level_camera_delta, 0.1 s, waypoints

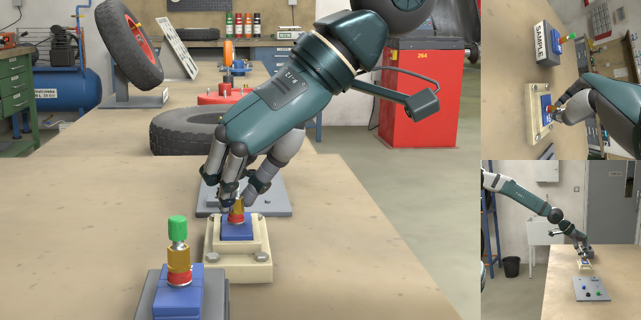R -5 177 506, -28 89 36, -80 -1 -60, 3, tips 15 33 125, 16 57 126, 7 43 74. Camera 240, 0 26 96, 100 1 0

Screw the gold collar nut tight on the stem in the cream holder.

R499502502456556481497t502512497i502490495m500500497
